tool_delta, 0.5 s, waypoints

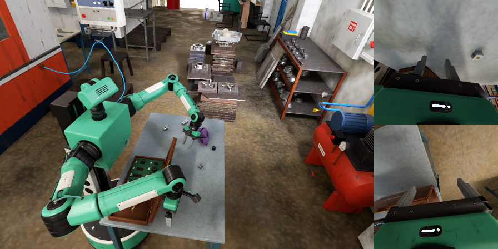R -23 819 477, 0 100 0, -24 0 -97, 110. L 40 1027 1087, -30 90 -30, 72 1 -69, 48. Base. Camera 1899, 2 62 79, 100 -4 0

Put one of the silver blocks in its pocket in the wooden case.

R500501501 L509649515499500500500 B500500500
